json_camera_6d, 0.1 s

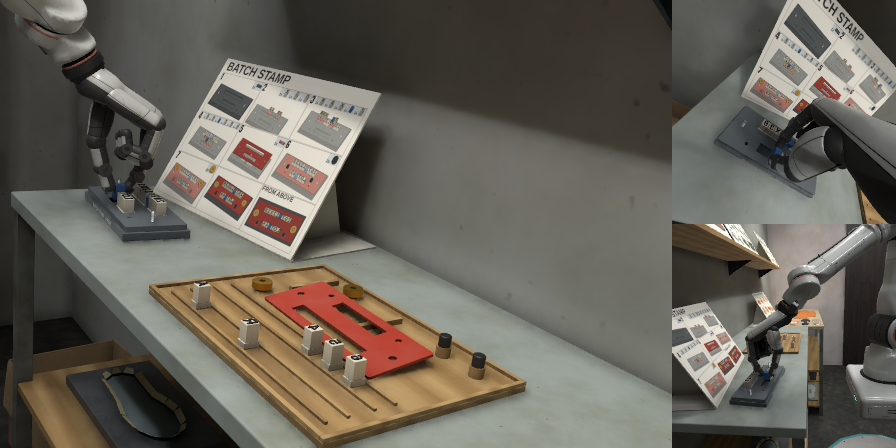R -359 -69 1285, -16 96 24, 85 1 52, 0, tips 29 49 177, 30 83 178, 7 58 91, -14 53 83, -30 53 77. Base. Camera 388, 12 -95 -27
{"arm": {"position": [-0.359, -0.069, 1.285], "rotation": [-0.497, -0.286, 0.819, 0.853, 0.012, 0.521], "gripper": 0.000, "thumb": [0.029, 0.049, 0.177], "index": [0.030, 0.083, 0.178], "middle": [0.007, 0.058, 0.091], "ring": [-0.014, 0.053, 0.083], "little": [-0.030, 0.053, 0.077]}, "base": [0.000, 0.000, 0.000]}

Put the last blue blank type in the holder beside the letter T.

{"arm": {"position": [-0.359, -0.068, 1.284], "rotation": [-0.493, -0.281, 0.823, 0.855, 0.016, 0.518], "gripper": 0.000, "thumb": [0.029, 0.054, 0.176], "index": [0.030, 0.078, 0.176], "middle": [0.007, 0.058, 0.091], "ring": [-0.014, 0.054, 0.083], "little": [-0.029, 0.053, 0.078]}, "base": [0.000, 0.000, 0.000]}
